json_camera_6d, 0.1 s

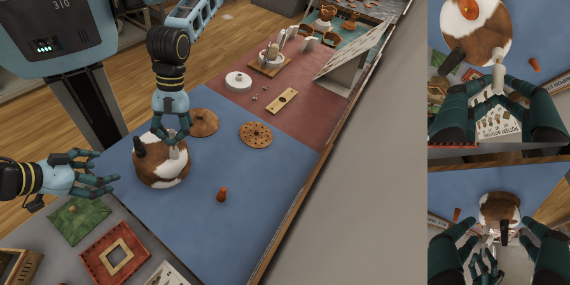R -278 71 508, 44 3 90, -72 -58 38, 74, tips 19 -45 131, 19 45 131, -19 45 131, -19 -45 131. L -107 -10 531, -8 84 53, 100 6 5, 13, tips 19 13 129, 19 -16 130, -19 -4 126, -19 5 126. Camera 1436, 8 -59 -81
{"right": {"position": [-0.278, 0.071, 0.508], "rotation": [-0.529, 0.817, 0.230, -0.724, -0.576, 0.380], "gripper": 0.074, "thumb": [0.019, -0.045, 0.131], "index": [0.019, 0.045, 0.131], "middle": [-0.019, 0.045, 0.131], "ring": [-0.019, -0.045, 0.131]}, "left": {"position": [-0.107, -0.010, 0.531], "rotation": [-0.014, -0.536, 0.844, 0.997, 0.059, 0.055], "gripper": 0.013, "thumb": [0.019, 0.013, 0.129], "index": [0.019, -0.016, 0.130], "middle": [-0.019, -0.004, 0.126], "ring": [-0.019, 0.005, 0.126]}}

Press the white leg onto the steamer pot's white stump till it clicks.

{"right": {"position": [-0.278, 0.071, 0.508], "rotation": [-0.530, 0.817, 0.230, -0.724, -0.576, 0.380], "gripper": 0.074, "thumb": [0.019, -0.046, 0.131], "index": [0.019, 0.045, 0.131], "middle": [-0.019, 0.045, 0.131], "ring": [-0.019, -0.045, 0.131]}, "left": {"position": [-0.111, -0.009, 0.530], "rotation": [-0.004, -0.537, 0.844, 0.997, 0.067, 0.048], "gripper": 0.000, "thumb": [0.019, -0.020, 0.106], "index": [0.019, 0.033, 0.084], "middle": [-0.019, 0.032, 0.091], "ring": [-0.019, -0.032, 0.091]}}
